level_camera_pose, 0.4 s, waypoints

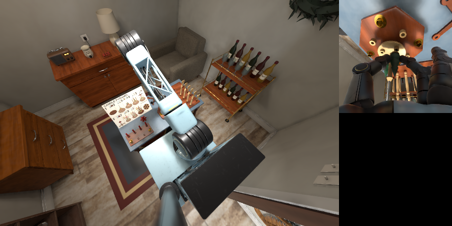R -53 1023 678, 32 94 12, -31 -2 95, 19, tips 0 -23 175, 30 100 175, 0 19 177, -30 103 173. Camera 1151, 0 87 49, 100 0 0
R487756420532594512469498595019t500500500i500500500m500500500r500500500

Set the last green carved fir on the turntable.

R488758422531594514464497593004t500525489m500462479r500505496
